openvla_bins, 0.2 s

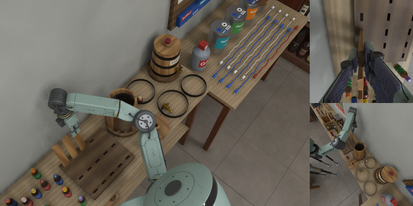R -375 128 1425, 5 58 81, 76 50 -41, 10. Base. Camera 1496, 6 -50 -86

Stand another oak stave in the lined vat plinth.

129 126 123 128 128 128 0 128 128 128
